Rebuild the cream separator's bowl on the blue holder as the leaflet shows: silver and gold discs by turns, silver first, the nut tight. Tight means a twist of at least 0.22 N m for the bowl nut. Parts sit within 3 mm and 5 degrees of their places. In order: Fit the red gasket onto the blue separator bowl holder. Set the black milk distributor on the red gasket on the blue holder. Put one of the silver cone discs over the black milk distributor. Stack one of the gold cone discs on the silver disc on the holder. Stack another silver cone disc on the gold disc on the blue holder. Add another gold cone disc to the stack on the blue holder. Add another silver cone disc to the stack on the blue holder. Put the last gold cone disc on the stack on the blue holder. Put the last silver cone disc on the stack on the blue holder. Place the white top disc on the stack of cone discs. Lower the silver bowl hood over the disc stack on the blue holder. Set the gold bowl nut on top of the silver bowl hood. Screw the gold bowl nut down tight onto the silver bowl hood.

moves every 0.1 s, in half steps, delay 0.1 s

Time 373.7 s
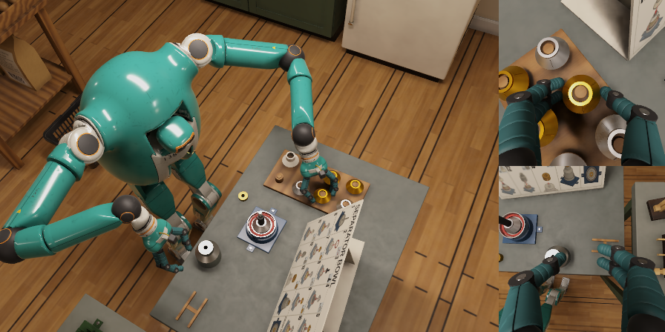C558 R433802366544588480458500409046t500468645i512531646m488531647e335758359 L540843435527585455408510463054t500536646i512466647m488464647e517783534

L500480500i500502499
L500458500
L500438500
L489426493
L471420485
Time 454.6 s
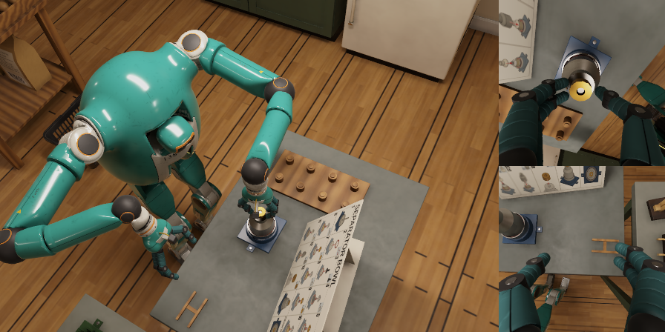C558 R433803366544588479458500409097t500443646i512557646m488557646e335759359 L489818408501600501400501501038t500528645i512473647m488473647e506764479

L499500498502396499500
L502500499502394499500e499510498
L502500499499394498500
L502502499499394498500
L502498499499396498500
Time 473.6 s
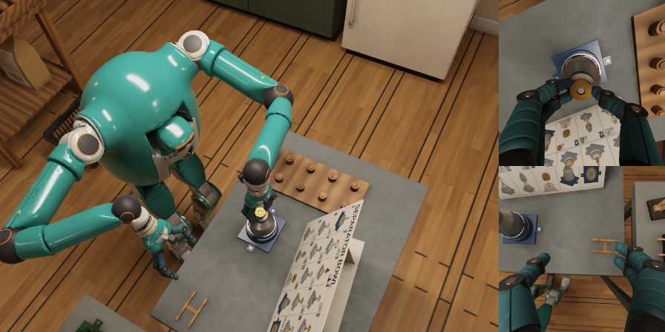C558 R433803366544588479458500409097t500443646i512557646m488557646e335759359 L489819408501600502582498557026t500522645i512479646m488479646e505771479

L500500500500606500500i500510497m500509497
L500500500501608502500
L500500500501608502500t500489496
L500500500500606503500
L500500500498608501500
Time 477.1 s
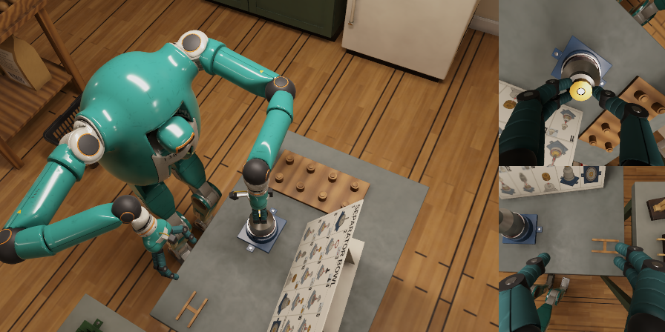C558 R433803366544588479458500409097t500443646i512557646m488557646e335759359 L489819408500600502495498600029t500524645i512478647m488478646e506763479

L500500500500436497500t500503500i500496500
L500500500499414498500m500497500
L500500500499398498500
L499500498500392500500t500501500
L499500498500390500500t500501500i500499500m500499500
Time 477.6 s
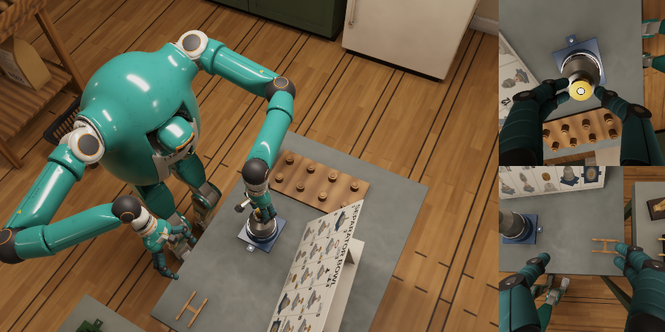C558 R433803366544588479458500409097t500443646i512557646m488557646e335759359 L489819408501600501436500577036t500527645i512474647m488474646e506764479

L499500498500390500500
L499500498502390499500m500499500
L500500500502390499500t500501500e496510498
L502500499499388498500
L500500497499388498500
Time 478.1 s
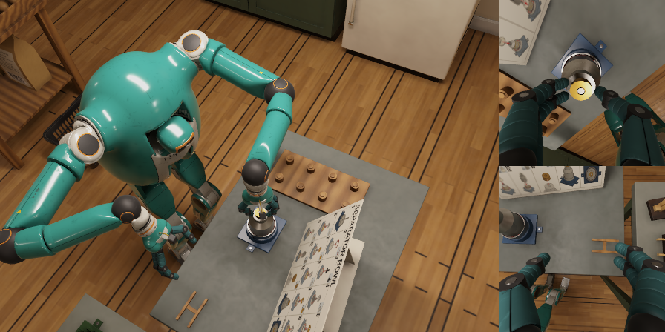C558 R433802366544588479458500409097t500443646i512557646m488557646e335759359 L489819408501600502403501476038t500528645i512473647m488473646e506765479

L499502498500390500500
L500500500500390500500
L502500499502390499500
L502498499502390499500
L502498499499390498500
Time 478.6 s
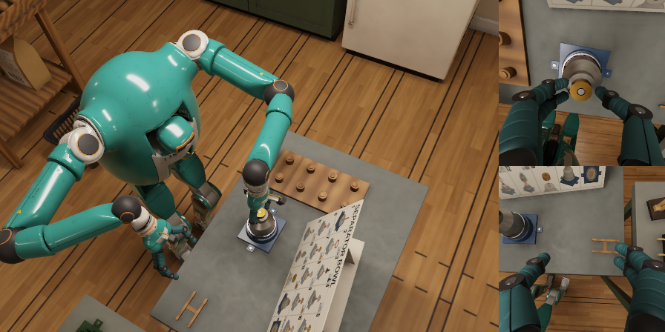C558 R433803366544588479458500409097t500443646i512557646m488557646e335759359 L489819407501600502470502404039t500529645i512473647m488473646e505766479

L503500500499388498500
L501502502502390499500
L501502502502390499500
L500500500500390500500e500514500
L501500502499390498500
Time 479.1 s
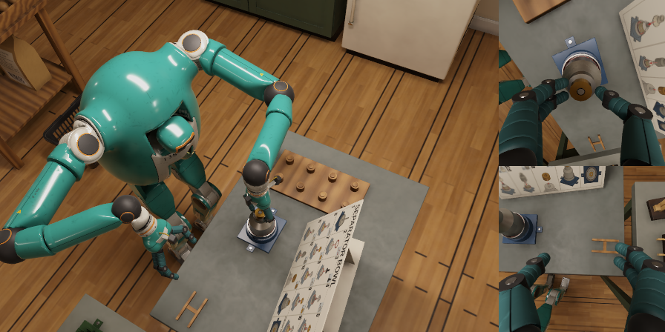C558 R433803366544588479458500409097t500443646i512557646m488557646e335759359 L489819408501600502567501426039t500529645i512473647m488473646e505767478

L501500502502390499500
L501498502500390500500
L500500500500392500500
L501500502502412499500
L498500501502436499500
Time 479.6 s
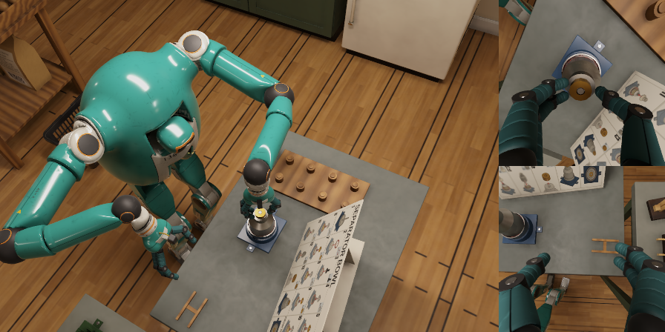C558 R433803366544588479458500409097t500443646i512557646m488557646e335759359 L489819408501600502599499515039t500529645i512473647m488473646e505770479

L498500501500464500500
hold
hold
hold
L500500500500506500500t500496500i500505500m500505500
L500500500500512500500
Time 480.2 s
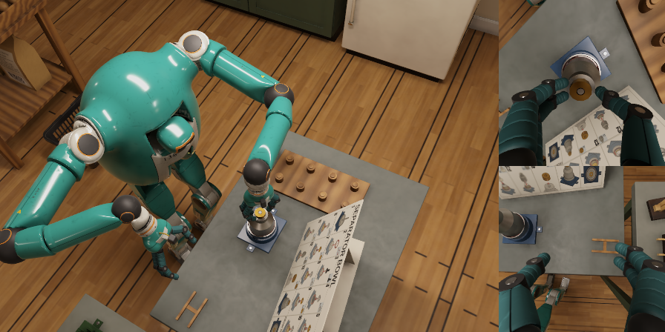C558 R433803366544588479458500409097t500443646i512557646m488557646e335759359 L489819408500600502593499537039t500529645i512473647m488473646e505770479

L500500500500514500500t500496500i500505500
L500500500500514500500t500496500i500505500m500505500
L500500500500514500500t500496500i500505500m500505500
L500500500500516500500t500496500i500505500m500500501
L500500500500526500500t500498499i500502499m500502499
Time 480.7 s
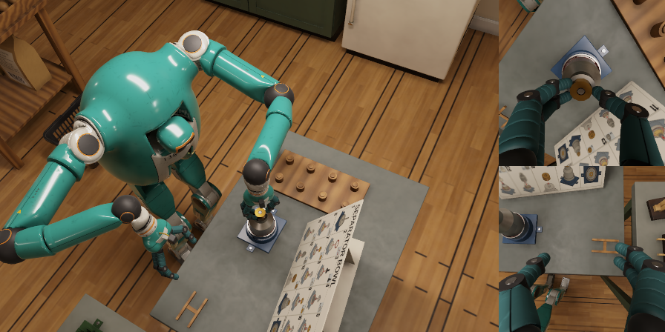C558 R433803366544588479458500409097t500443646i512557646m488557646e335759359 L489819408501600502597499526028t500523645i512478647m488478647e505770479

L500500500500540500500t500493498i500505498m500505498
L500502500500566500500t500489496i500509497m500509497
L500500500500590500500t500492497i500507498m500507498
L499500498500602500500t500492497i500507498m500507498
L499500498498604501500
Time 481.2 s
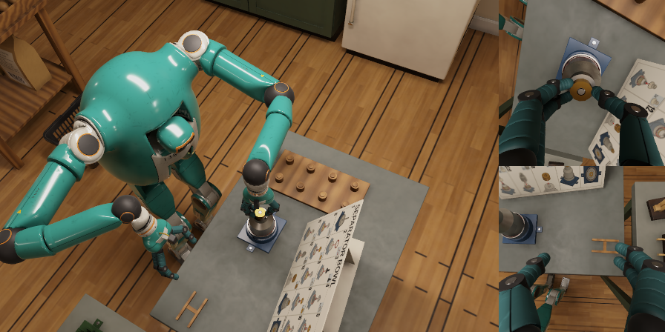C558 R433803366544588479458500409097t500443646i512557646m488557646e335759359 L489819408501600502597500476026t500522645i512480646m488479646e505769479

L499500498500604503500
L499500498501604502500
L499500498500604500500
L499500498498604501500
L497500500498604501500
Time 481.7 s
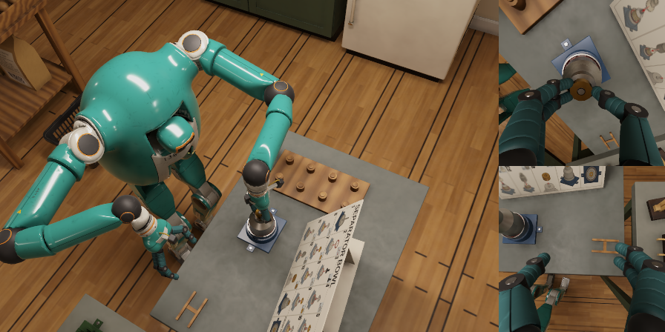C558 R433803366544588479458500409097t500443646i512557646m488557646e335759359 L489819408501600502536502407026t500522645i512480646m488479646e506767478

L497500500500604500500
L497500500500604500500
L497500500501604502500
L498500501501604502500t500491498i500508498m500507498
L498500501498604501500t500490497i500509497m500508498
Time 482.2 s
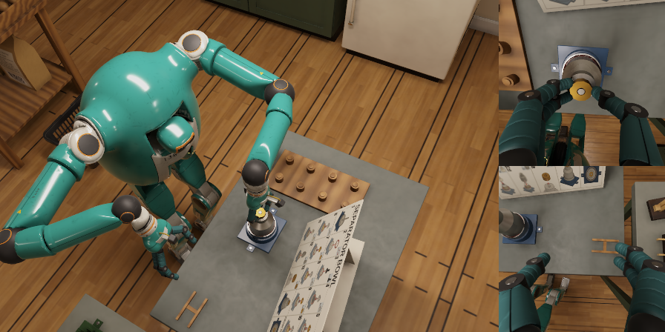C558 R433803366544588479458500409097t500443646i512557646m488557646e335759359 L489819408501600502443502418026t500522645i512480646m488479646e506765478

L498500501498604501500t500489497m500509498
L498500501500604500500t500492498i500507498m500507498
L498500501501604502500
L498500501501604502500
L500500503500604503500t500491497i500508498
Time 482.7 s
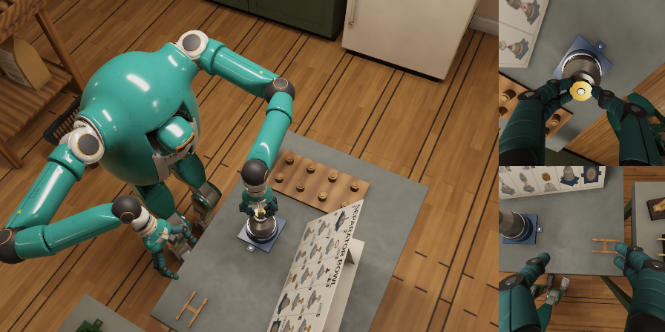C558 R433803366544588479458500409097t500443646i512557646m488557646e335759359 L489819408501600502400501500026t500522645i512479646m488479647e506764479

L500500503500602503500t500490496i500509497m500508497
L500500503500584500500t500489496i500510497m500510497
L498500501500562500500t500488496i500511497
L498500501500534500500
L498500501500514500500
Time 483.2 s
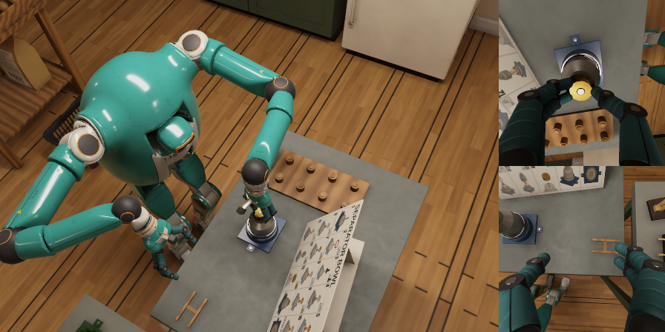C558 R433803365544588480458500409097t500443646i512557646m488557646e335759359 L489819408501600501431500572025t500522645i512479646m488479646e506763479

hold
hold
L500500500501498502500t500491497i500508498m500508498
L500500500501494502500t500497499i500503499m500503499
L498500501500490500500t500501500i500499500m500499500
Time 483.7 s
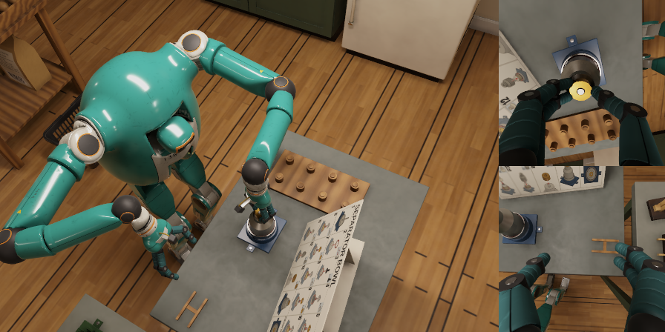C558 R433803366544588479458500409097t500443646i512557646m488557646e335759359 L489819408501600501435499576025t500522645i512479646m488479646e506763479

L498500501502482499500t500502500i500498500m500498500
L500500500502460499500t500503500i500497500m500497500e496508498
L500500500500438500500t500505500i500496500m500496500
L500500500500430500500i500495500m500496500
L500500500500436500500
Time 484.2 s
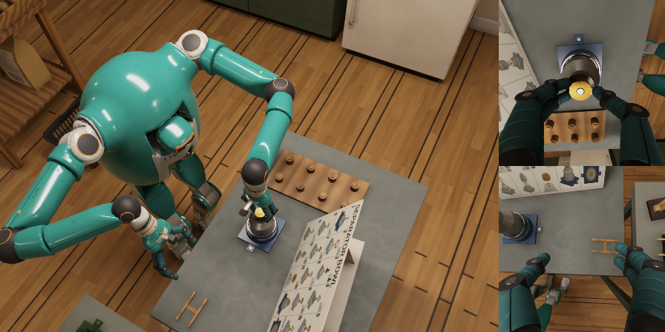C558 R433802366544588479458500409097t500443646i512557646m488557646e335759359 L489819408501600502419500559031t500524645i512477647m488476647e506764479

L499498498500460500500t500502500
hold
hold
hold
L502500499t500496500i500505500m500505500
hold
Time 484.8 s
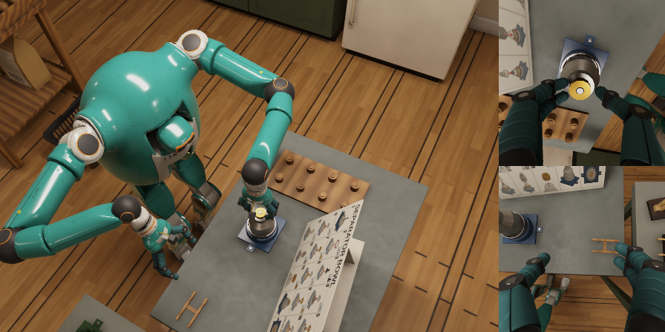C558 R433803366544588479458500409097t500443646i512557646m488557646e335759359 L488819408500600502403500525039t500529645i512472647m488472647e506764479

Lt500496500i500505500m500505500
Lt500496500i500505500m500505500
Lt500496500i500505500m500505500
Lt500496501i500505500m500501500
Lt500496499i500504499m500504499
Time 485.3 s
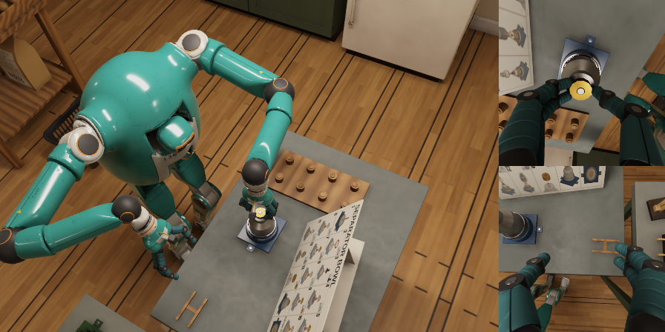C558 R433803366544588479458500409097t500443646i512557646m488557646e335759359 L489819408501600502403500525028t500523645i512478647m488478647e506764479

Lt500485494i500512495m500513495
Lt500476489i500520492m500521492
Lt500481492i500516494m500517494
Lt500481492i500516494m500517494
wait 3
L500498500500504500500
L500498500500508500500
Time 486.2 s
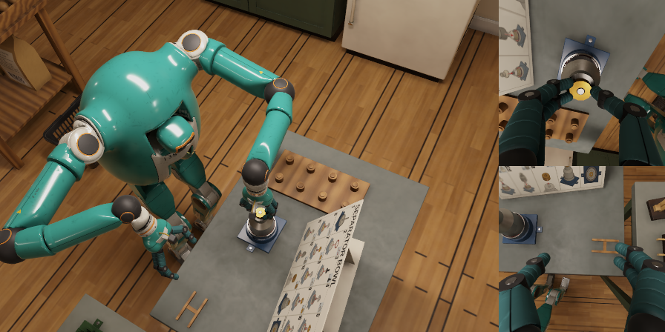C558 R433803366544588479458500409097t500443646i512557646m488557646e335759359 L489819408501600502403500526024t500521645i512480646m488480646e506764479

L500498500500518500500t500479491i500518494m500518494
L500498500500528500500t500476490i500520493m500520493
L501500502500538500500t500474487i500522491m500522491
L501500502500546500500t500472487i500523491m500523491
L501498502500548500500
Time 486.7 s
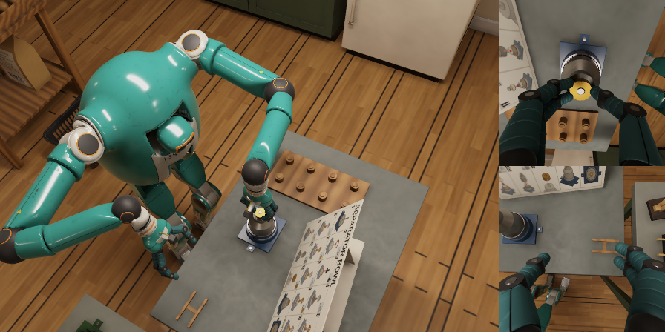C558 R433803366544588479458500409097t500443646i512557646m488557646e335759359 L489819408501600502412500548024t500521645i512480646m488480646e506764479

L500498500500544500500
L500498500500538500500
L500498500500532500500
L500498500500528500500
L500498500501522502500
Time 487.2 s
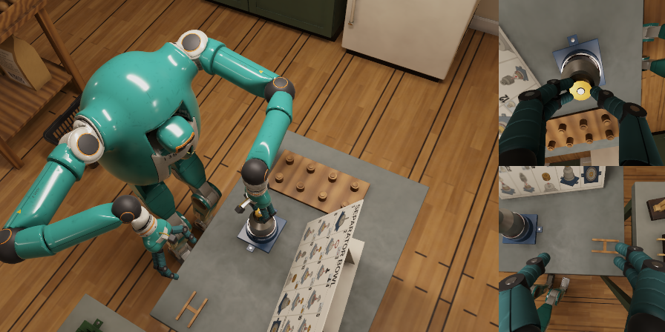C558 R433803366544588479458500409097t500443646i512557646m488557646e335759359 L489819408501600502435500576023t500521645i512480646m488480646e506764479

L500498500501518502500
L500500500500514500500
L500500500500510500500
hold
hold
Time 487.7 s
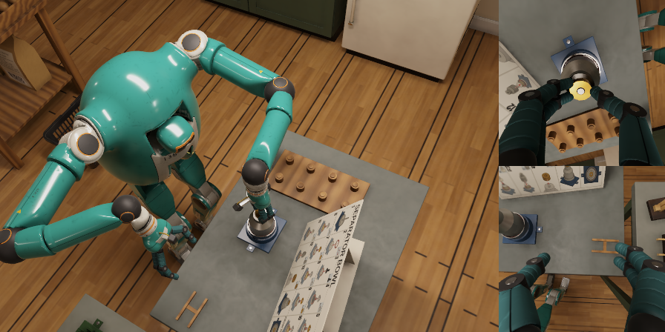C558 R433803366544588479458500409097t500443646i512557646m488557646e335759359 L489819408501600502444499583024t500521645i512480646m488480646e506763479

hold
L500498500t500485494i500512496m500512496
L500496500t500499500i500501500m500501500
Lt500502500i500499500m500499500
L501492502t500502500i500498500m500497500
L502478509t500503500i500497500m500496500
L508462522t500508500i500492500m500492500
L520454548t500510500i500489500m500490500
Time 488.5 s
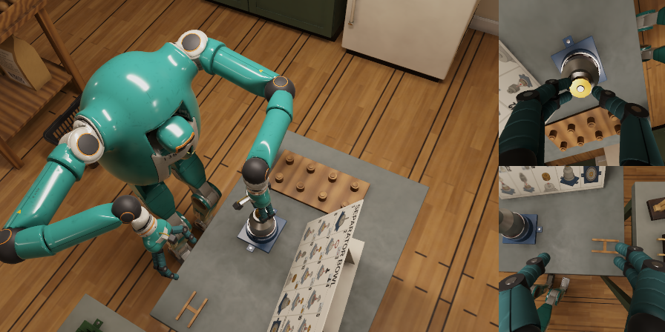C558 R433803366544588480458500409097t500443646i512557646m488557646e335759359 L489817408501600502445499583029t500523645i512477647m488478647e506762479

L529456575i500491500
L534462589i500495500
L532464591
L531466583500500500500
L528470573
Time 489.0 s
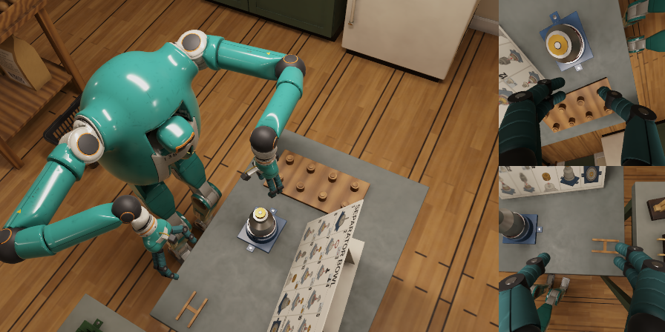C558 R433803366544588480458500409097t500443646i512557646m488557646e335759359 L496805428501600501445499583049t500534645i512467647m488468647e516757497

L520480551
L512488532
L506494516
L504496507
L503498503
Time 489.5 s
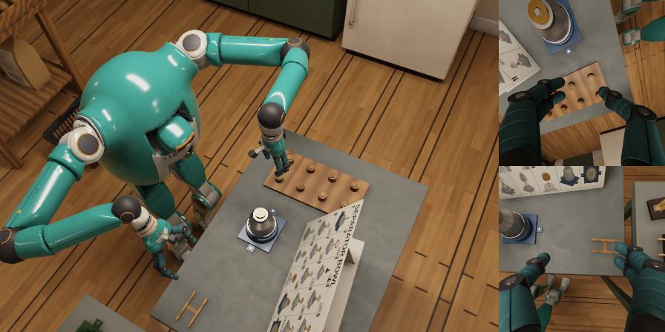C558 R433803366544588480458500409097t500443646i512557646m488557646e335759359 L501800441501600501445499583049t500534645i512467647m488467647e519754510

hold
L500500500
hold
hold
hold
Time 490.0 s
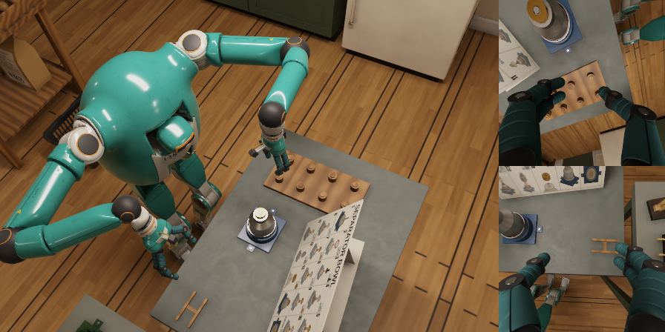C558 R433803366544588479458500409097t500443646i512557646m488557646e335759359 L501800441501600502445499583049t500534645i512467647m488467647e519754511

hold
hold
hold
hold
hold
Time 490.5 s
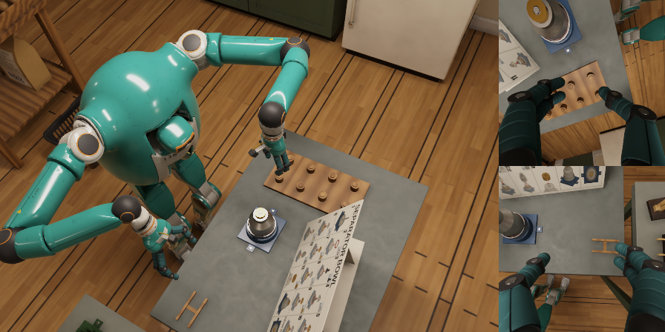C558 R433803366544588479458500409097t500443646i512557646m488557646e335759359 L501800441501600502445499583049t500534645i512467647m488467647e519754511

done
